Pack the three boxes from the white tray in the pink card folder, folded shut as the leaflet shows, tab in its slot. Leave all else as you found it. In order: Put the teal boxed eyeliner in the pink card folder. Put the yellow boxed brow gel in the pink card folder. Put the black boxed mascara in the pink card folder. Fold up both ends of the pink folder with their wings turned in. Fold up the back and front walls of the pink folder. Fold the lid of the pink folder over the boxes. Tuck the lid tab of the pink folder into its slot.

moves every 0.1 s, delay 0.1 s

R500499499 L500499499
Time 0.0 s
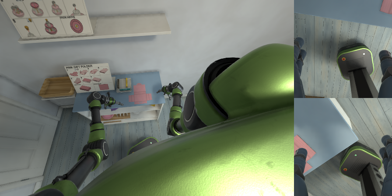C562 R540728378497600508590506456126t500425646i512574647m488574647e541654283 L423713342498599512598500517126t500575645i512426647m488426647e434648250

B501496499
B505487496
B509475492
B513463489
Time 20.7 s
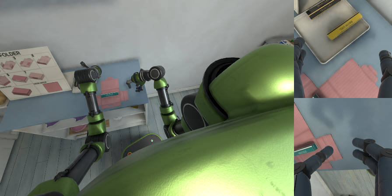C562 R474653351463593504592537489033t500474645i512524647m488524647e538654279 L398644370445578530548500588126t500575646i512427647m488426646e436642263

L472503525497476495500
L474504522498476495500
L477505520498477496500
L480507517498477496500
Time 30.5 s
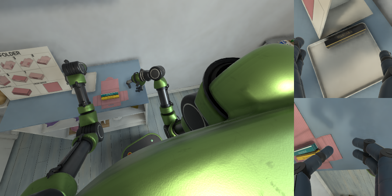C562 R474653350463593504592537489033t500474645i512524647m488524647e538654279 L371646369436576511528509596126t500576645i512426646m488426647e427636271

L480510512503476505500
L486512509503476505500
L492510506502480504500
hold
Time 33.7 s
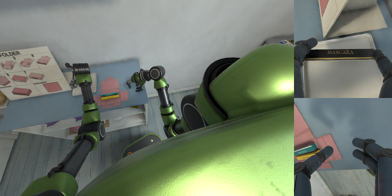C562 R474653350463593504592537489033t500474645i512524647m488524647e538655279 L371649367430572501507506600107t500563647i512447649m488430646e430636272

L547485471499526500500
L550488470500525500500
L552491468500525500500
L552494467500525500500
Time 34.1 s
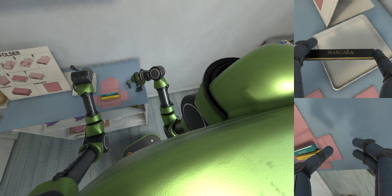C562 R474653351463593504592537489033t500474645i512524647m488524647e538654279 L388644357434572523538506592107t500563647i512448649m488430646e436646256

L553497467500526500500
L553499467499526500500t500489501m500522504
L552501467499526500500
L551503468499525499500
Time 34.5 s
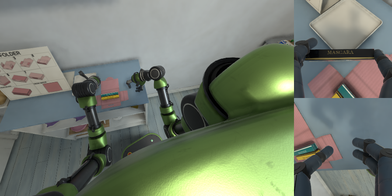C562 R474653351463593504592537489033t500474645i512524647m488524647e538655279 L405644348443571540563507577107t500563646i512448649m488431646e440651242

L548505470500525499500t500487502i500502500m500523504
L545508471500525499500
L541510474500526499500
L537511476500526500500
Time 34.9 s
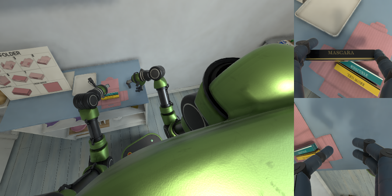C562 R474653351463593504592537489033t500474645i512524647m488524647e538655279 L421646339457572555582506557106t500563646i512449649m488431646e443654229

L531512479500526500500m500521503
L525514482500526500500
L518516487500525499500t500488501m500523503
L513516491500524499500
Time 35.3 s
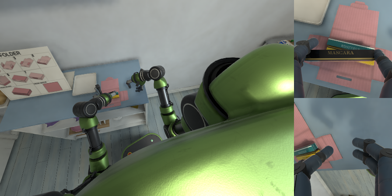C562 R474653351463593504592537489033t500474645i512524647m488524647e538655279 L429649334472571564594507534106t500563646i512449649m488431646e444655222

L507512494500517499500m500521504
L504506497500510500500t500489502i500498499m500519503
Lt500492502i500497499m500517503
Lt500494502i500495499m500516503
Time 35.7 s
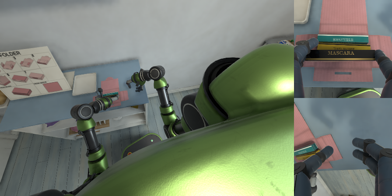C562 R474653351463593504592537489033t500474645i512524647m488524647e538655279 L432653332484572568599506516107t500564645i512448649m488432646e444655219

L500499499t500495501i500495499m500514503
Lm500512503
Lt500493502m500514503
L500500499t500492502m500515503
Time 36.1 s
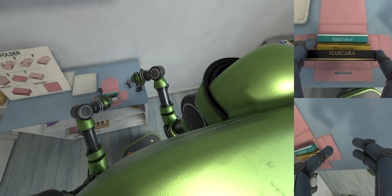C562 R474653351463593504592537489033t500474645i512524647m488524647e538655279 L432653332485572568599506516110t500566645i512444648m488432646e444655219

Re501496498 Le500496499
R500500499e502493496 Lt500490502i500502500m500516503e501493497
Re502490494 Lt500489502m500517503e501489496
Re503488493 Le501487495
Re503485492 Lt500490502m500515503e502485494
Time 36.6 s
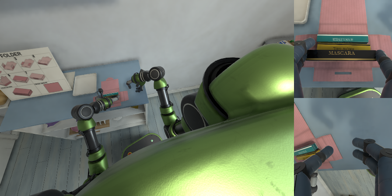C562 R474654351463593504592537489033t500474645i512524647m488524647e538655278 L432655333484572568599506516110t500566645i512444648m488432646e445655219

Re504483491 Lt500492502i500499500e502483493
Re504481490 Lt500493502m500514503e502480492
R501500499e504478489 L500500499500500500500i500498500m500513503e502478492
Re504476489 Le502476491
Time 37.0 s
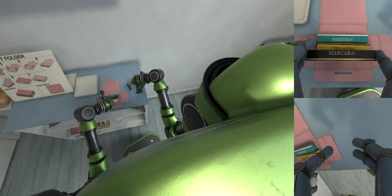C562 R474660351463593504592537489033t500474645i512524647m488524647e539654275 L432661333485572568599506516110t500566645i512444648m488432646e445654216

Re504475489 Lt500491502i500500501m500515503e502474491
Re504473489 Lt500489502i500502500m500517503e502473491
Re504472490 Lt500488502i500504500m500518503e502472492
R500500499e504472490 Lt500487502i500504500m500520503e502472492
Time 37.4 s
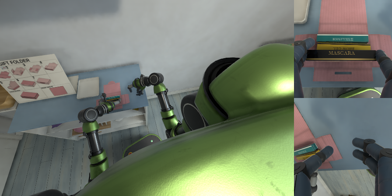C562 R474668351463593504592537489033t500474645i512524647m488524647e540655272 L432668333485572568599506516110t500566645i512444648m488432646e446655213

Re503472491 Lt500488502m500518503e502472493
Re503472492 Lt500491502i500499500m500516503e502472494
Re503472493 Lt500493502i500497500m500514503e501472495
Re502472494 Lt500495502i500495500m500512503e501472496
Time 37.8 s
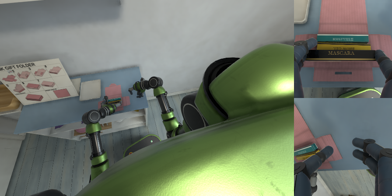C562 R474677351463593504592537489033t500474645i512524647m488524647e542654269 L432677333485572568599506516108t500565645i512447648m488432646e447654211

Re502472494 Lt500495501e501472496
Re502472495 Lt500492502i500499500m500515503e501472497
Re502472496 Lt500487502i500504500m500519503e501472498
Re501472497 Lt500484502i500507500m500521503e500472499
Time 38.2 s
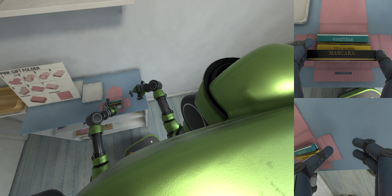C562 R474686351463593504592537489033t500474645i512524647m488524647e542654267 L432686333485572568599506516111t500566645i512443648m488432646e447654209

Re501472497 Le500472499
Re501472498 Lt500487502i500502500m500518503e500472500
Re501472498 Lt500492502i500497500m500516503e500472501
Re500472499 Lt500496501i500494500m500514503e500472501
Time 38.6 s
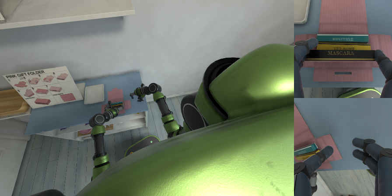C562 R474696351463593504592537489033t500474645i512524647m488524647e543653266 L432696333485572568599506516106t500564645i512449648m488431645e447653209

Re500475500 Lt500497501i500493500m500512503e499475502
R501498499e500478500 L500498499t500497501i500494499m500510502e499479502
Re500483501 Lt500494501i500499499m500514503e499483502
Re500486501 Lt500489502i500504500m500517503e499486502
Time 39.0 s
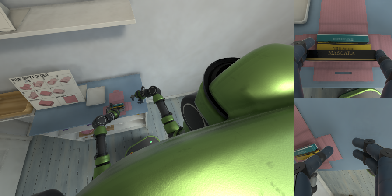C562 R474703351463593504592537489033t500474645i512524647m488524647e543654266 L432704333485572568599506516112t500566645i512442648m488432646e447654209

Lt500486503i500506501m500519504
Re500491501 Lt500488503i500504501m500516504e500491501
Lt500491502i500500501m500515503
Lt500493502i500498500m500515503
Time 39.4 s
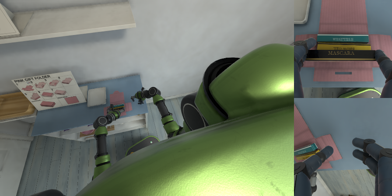C562 R474707351463593504592537489033t500474645i512524647m488524647e543654266 L432707332485572568599506516108t500564646i512446648m488431646e447654210

R500499499
Lt500490502i500501500m500519504
Lt500487502i500503500m500520503
Lt500486502i500504500m500521503
hold
Lt500489502i500501500m500518503
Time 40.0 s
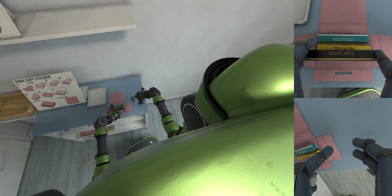C562 R474707351463593504592537489033t500474645i512524647m488524647e543654266 L432708332485572568599506516107t500564646i512448649m488432646e447654210

L501504499t500491502i500498500m500517504
L502514500t500494501i500496499m500515503
L503522500t500495501i500495499m500514503
L502525500t500495501
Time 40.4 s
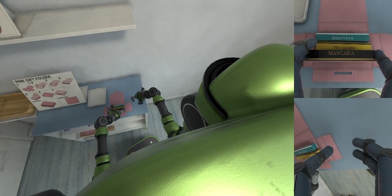C562 R474707351463593504592537489033t500474645i512524647m488524647e543654266 L432712333485572568599506516110t500565645i512445648m488432646e447654211

L502520500t500497501i500499500m500507502
L501512499t500499501i500503501m500499500
Lt500500501i500501501m500498500
Lt500502500i500499501m500497500
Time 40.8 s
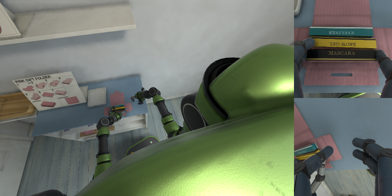C562 R474707351463593504592537489033t500474645i512524647m488524647e543654266 L433717333484572568599506516112t500566645i512444648m488431646e447654211

Lt500503500i500498501m500496500
Lt500508500i500487500m500495500
Lt500508500i500486500m500497501
Lt500505500i500482497m500500501
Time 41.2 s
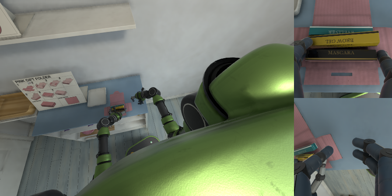C562 R474707351463593504592537489033t500474645i512524647m488524647e543654266 L433717333484572568598507516125t500572646i512436649m488425645e446654211

L500499500i500489497
Li500497499
L500494499i500502500
L499487499
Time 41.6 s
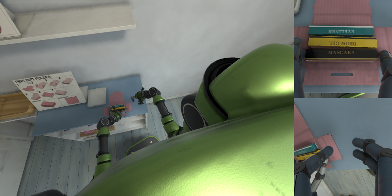C562 R474707351463593504592537489033t500474645i512524647m488524647e543654266 L433717333485572568599506516126t500575646i512424647m488426646e447654212

L496481499499500499500t500498501i500503501m500502501
L494479500498500498500t500493503i500506502m500506503
L493481500496500497500t500495500i500505500m500505500
L492483500495500496500t500497499
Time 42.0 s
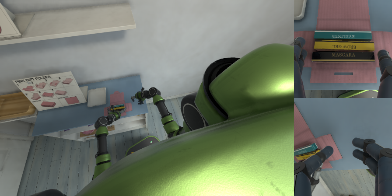C562 R474707351463593504592537489033t500474645i512524647m488524647e543654266 L431712333486573567599505516125t500571647i512429648m488429648e447654211

L491486500494500496500i500501498
L490488500493501495500t500498499i500502499m500503499
L489489499493501495500t500496500i500504500m500504500
L489490500493501495500t500496500i500505500m500505500
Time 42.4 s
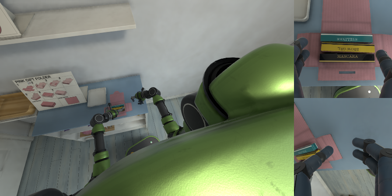C562 R474707351463593504592537489033t500474645i512524647m488524647e543654266 L429708333490578562599501515118t500568646i512433647m488433647e446655214

L488491500492500495500t500496500i500505500m500505500
L487492500492500495500t500496500i500504500m500505500
L486493500492500495500t500496500i500504500m500504500
L486494499493500494500t500496500i500504500m500504500
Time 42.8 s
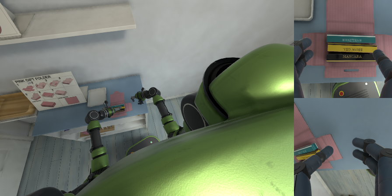C562 R474707351463593504592537489033t500474645i512524647m488524647e543654266 L424705333495584554599496515106t500562646i512439647m488440647e444655221

L486494500493501494500t500496500i500504500m500505500
L486495499493501494500t500496500i500504500m500505500
L485496500492501495500t500496500i500504500m500505500
L485497500492500495500t500496500i500505500m500504500
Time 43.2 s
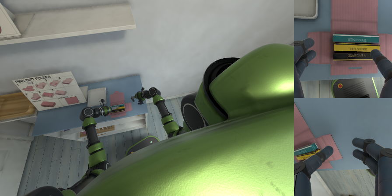C562 R474707351463593504592537489033t500474645i512524647m488524647e543654266 L420703333502588548598490514096t500558646i512444647m488445647e440654226

L485499500492500495500t500496500i500505500m500505500
L485499500493500495500t500496500i500505500m500505500
L485500499493501495500t500496500i500505500m500505500
L485500499493501495500t500496500i500505500m500505500
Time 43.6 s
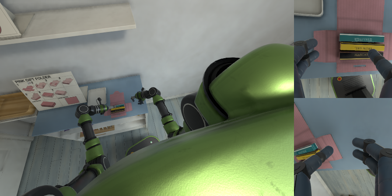C562 R474707351463593504592537489033t500474645i512524647m488524647e543654266 L415703333506591541598486515087t500553646i512449647m488450647e437653231

L485501500493501495500t500496500i500505500m500505500
L486502500492500495500t500496500i500505500m500505500
L486503500492500495500t500491500i500505500m500505500
L487503500492500495500t500496500i500505500m500505500
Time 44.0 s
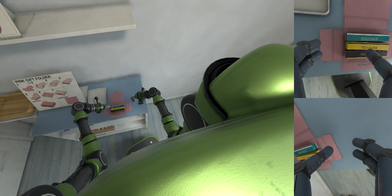C562 R474707351463593504592537489033t500474645i512524647m488524647e543654266 L410704332513594532597481516074t500547646i512455647m488456647e432651238

R499497499500498500500 L487504500493500495500t500496500i500505500m500505500
R496493498500494499500 L488504500493501495500t500496500i500505500m500505500
R491490497500491499500 L489506500493501495500i500505500m500505500
R485490495500489498500 L490506500493501494500t500496500i500505500m500505500
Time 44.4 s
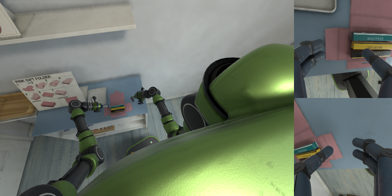C562 R473706350463593503593537492033t500474645i512524647m488524647e543654267 L407706332518595525596477517064t500542646i512460647m488461647e428650243

R480494493500488498500 L490507500493500495500t500495500i500505500m500505500
R477498492500488498500 L491508499493500495500t500495500i500505500m500505500
R476504491500487499500 L493509499492500495500t500495500i500505500m500505500
R476509491500487499500 L494508500493500495500t500495500i500505500m500505500
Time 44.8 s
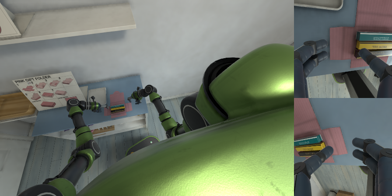C562 R467705348465594499594535504033t500474645i512524647m488524647e541655271 L404708332524595518594473518054t500537646i512466647m488467647e423647248

R479515492500487499500 L496509500493501495500t500495500i500505500m500505500
R484521494500488498500 L497510500493501495500t500494500i500505500m500505500
R490523495500490499500 L498511500494501495500t500494500i500505500m500505500
R495521497 L499512499496500497500t500494500i500505500
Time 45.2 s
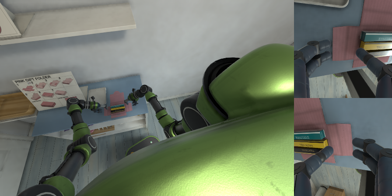C562 R461710346468594494593533517033t500474645i512524647m488524647e538655277 L402712332530595510593469520042t500531646i512471647m488473647e419643254

R498518498500497500500 L500513499t500496499i500503500
R500515499 L501514498t500492498i500506499m500506499
R501512499 L501511499t500499500i500501500m500501500
L501507499
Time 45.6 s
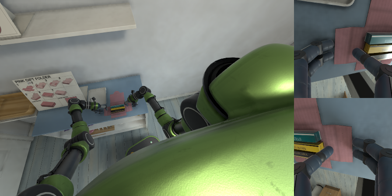C562 R460717345468594492592533521033t500474645i512524647m488524647e537654279 L402717332532594507592467521029t500523645i512477646m488478646e416640258

hold
Ri500501500m500501500 Lt500501500m500498500
Li500498501m500497501
Ri500502500 Li500497501
R499502499m500502501 Lm500496501
R496501498i500503501m500503501 L504501500i500496501
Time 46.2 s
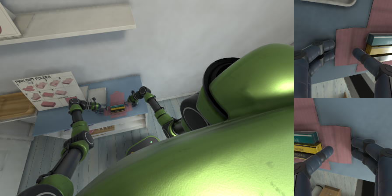C562 R460717346468595493592533521032t500474645i512523646m488523646e536654280 L402717332532595507592468521031t500526645i512478646m488478646e415640259

R494500498 L507500501m500495501
R492500497 L509500501i500496501
R492501497i500502501 L510501501
Rm500502501 L508501500
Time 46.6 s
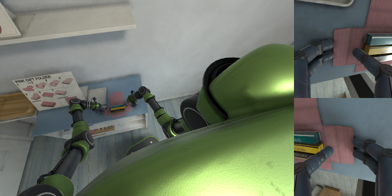C562 R458717345468595493592532521033t500474645i512525646m488525646e536654280 L403717333531595507592468521034t500526645i512475646m488475646e417640258

R497501498 Li500498501m500498501
R499498498500500501500 L504498499
R499495498499500502500i500500501m500500501 L504495499500500498500i500501501m500501501
R498491498499500503500 L504492499500500497500
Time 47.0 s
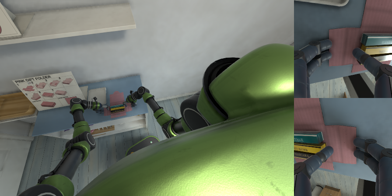C562 R457717345468595493592532521035t500474645i512526647m488526647e536654281 L404716333531595507592468521036t500526645i512472647m488472647e417641258

R497489498499500503500i500498500m500498500 L505489499501500496500i500503500m500503500
R496487498500500504500 L506488500501500496500i500505499m500505499
R494488498500500504500i500495499m500495499 L508488500501500496500i500506499m500506499
R491489497499500505500i500493498m500493498 L511490501501501496500i500508498m500508498
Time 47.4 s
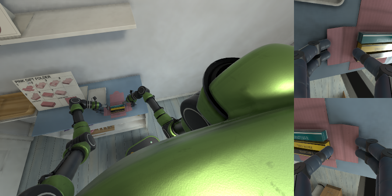C562 R456714344466594492591535521039t500474645i512530648m488530648e537654279 L405714333534594508591465521038t500526645i512470648m488470648e418641257

R489491497499500505500i500491498m500491498 L514491501501501495500i500510498m500510498
R486493496499500505500i500488498m500489498 L516494502501501495500i500512497m500512497
R485496496499500505500i500487497m500487497 L517497502501500494500i500512497m500512497
R484500496498500505500i500486497m500487497 L517501502501500494500i500511498m500511498
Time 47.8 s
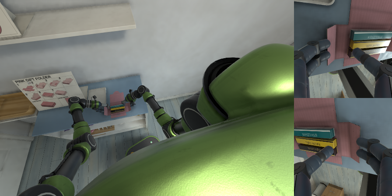C562 R454710344463592492590538521040t500474645i512531647m488531647e536654280 L407710334537593509590462520037t500526645i512471647m488472647e418642257

R485503496498500505500m500491498 L514503502501500494500
R487501496498500506500m500497500 L512500502501500494500i500500501m500500501
R489497497499500507500i500501502m500501502 L512497501502500494500i500498501m500498501
R490494496499500509500i500503502m500503502 L512494501502500492500i500496502m500496502
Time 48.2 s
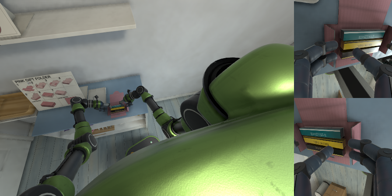C562 R449710342457590490588544520026t500474645i512517644m488517644e536654280 L413710335543590510587456520026t500526645i512482645m488482645e420642256

R491491497498500510500i500504502m500505502 L512491501502500490500i500496501m500495502
R491490497498500511500i500505501m500505501 L511490501502500489500i500495501m500495501
R491491498498500510500i500505500m500505500 L509490502502500490500
R493493498498500509500i500504500m500503500 L507493501502500492500
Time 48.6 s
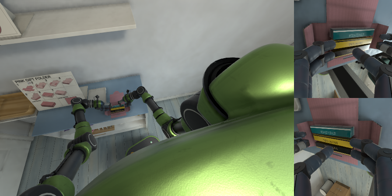C562 R445707342448585488582553519031t500474645i512522646m488522646e535654281 L417707335552584512582446519031t500526645i512478646m488477647e418641258

R497495499499500507500i500502500 L503495500502500494500
R507496501500500501500 L494496497500500499500i500499500m500499500
R517496502501500495500 L484496495499500505500
R524498504502500490500 L478498494498500510500
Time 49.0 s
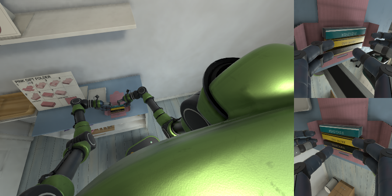C562 R444706342443581487579559518033t500474645i512524646m488524646e536654280 L418706336557581513579442518032t500526645i512476646m488476647e418641258

R526502504503500488500 L476501493498500513500
R526507505503500487500 L476506493497500513500
R524510504503500487500 L477510494497500513500
R517508503502500490500 L483508496
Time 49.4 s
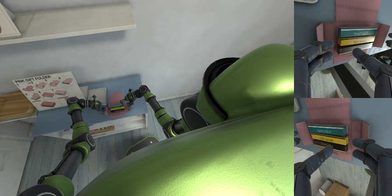C562 R453707344454588490586547520033t500474645i512524646m488524646e537654279 L409707333545589510586453519033t500526645i512476646m488475647e417641257

hold
hold
L500500499500500501500
hold
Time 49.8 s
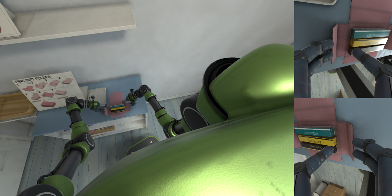C562 R456709344460591491589541520033t500474645i512524646m488524646e537655278 L406709333540591509589459520033t500526645i512476646m488475647e416641257

hold
R502507503500500498500 L497507500500500502500
R503515507501500497500 L494514501499500504500
R502520507501500496500 L495520501499500505500
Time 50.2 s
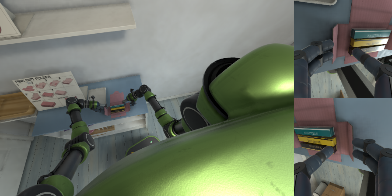C562 R456709345461592491589540520033t500474645i512524646m488524646e537654279 L405709333540591509589459520033t500526645i512476646m488475647e416641257

R499521504501500496500 L499520502499500504500
R492516503 L507515504
R485509503 L514509505
R482504502 L518504506
